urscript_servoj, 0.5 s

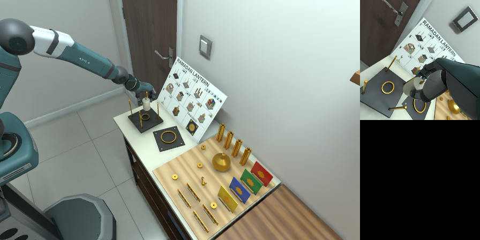R joints 7 34 103 7 0, 659 -58 192, -1 0 -100, 99 -12 -1, 31, tips 16 24 124, 24 70 125, 6 70 125. Torso joints 738. Base. Camera 230 -778 943, 46 50 -73, 75 -66 3
servoj([0.1224, 0.5858, 1.7988, 0.1180, -0.0053])
rq_move(172)
set_thumb([0.016, 0.024, 0.124])
set_index([0.024, 0.070, 0.125])
set_middle([0.006, 0.070, 0.125])
set_torso([0.738])
set_base([0.000, 0.000, 0.0000])

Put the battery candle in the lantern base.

servoj([0.0456, 0.7797, 1.7599, -0.0405, 0.0028])
rq_move(211)
set_thumb([0.017, 0.037, 0.121])
set_index([0.023, 0.064, 0.124])
set_middle([0.006, 0.064, 0.124])
